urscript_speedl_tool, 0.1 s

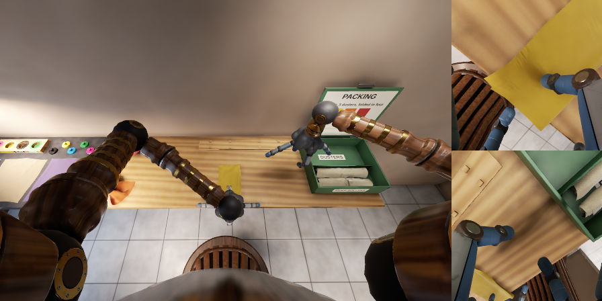R 343 711 443, 0 100 0, 3 0 -100, 62, tips 0 -41 179, 146 0 157, 0 41 179, -146 0 157. L 15 862 253, 0 95 31, 0 -31 95, 66, tips 0 44 179, 143 0 160, 0 -42 179, -141 0 162. Base. Head 0 56. Camera 871, 0 83 56, 100 0 0

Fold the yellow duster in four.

speedl(in_tool([0.000, 0.000, 0.000, 0.00, 0.00, 0.00]), a=5) # right
rq_move(174) # right
set_thumb([0.000, 0.000, 0.000]) # right
set_index([0.000, 0.000, 0.000]) # right
set_middle([0.000, 0.000, 0.000]) # right
set_ring([0.000, 0.000, 0.000]) # right
speedl(in_tool([0.001, 0.034, 0.012, 0.00, 0.00, 0.00]), a=5) # left
rq_move(172) # left
set_thumb([0.000, 0.000, 0.000]) # left
set_index([-0.017, 0.000, 0.021]) # left
set_middle([0.000, 0.000, 0.000]) # left
set_ring([0.010, 0.000, 0.010]) # left
set_base([0.000, 0.000, 0.00])
set_head([0.00, 0.00])
